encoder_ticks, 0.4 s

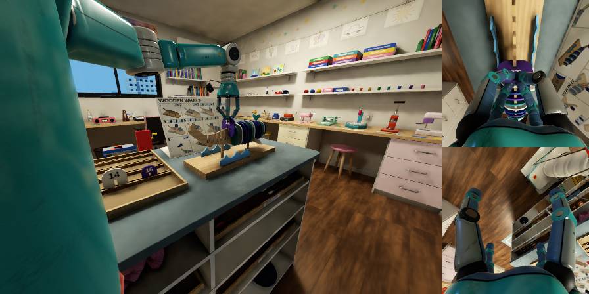R joints 123 68 -89 111 -54 90 156, 372 -196 1179, 0 0 -100, 0 100 0, 126, tips 0 -73 123, 72 0 123, 0 72 123, -72 0 123. L joints 71 72 -56 63 -91 98 143, 528 524 1028, 1 0 -100, -74 68 -1, 6, tips 0 9 122, 9 0 122, 0 -10 122, -10 0 123. Torso joints 451. Base. Head 52 17. Camera 135 73 1089, 59 75 -30, 78 -62 0
3445,2816,1037,3306,1433,3076,3822,126,0,-73,123,72,0,123,0,72,123,-72,0,123,2855,2869,1414,2762,1009,3158,3678,6,0,9,122,9,0,122,0,-10,122,-10,0,123,451,0,0,2048,2636,2245

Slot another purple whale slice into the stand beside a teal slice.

3445,2817,1037,3306,1433,3076,3822,126,0,-73,123,72,0,123,0,72,123,-72,0,123,2821,2864,1411,2774,1007,3124,3677,0,0,-6,113,-14,0,106,-2,13,106,14,0,106,451,0,0,2048,2635,2245
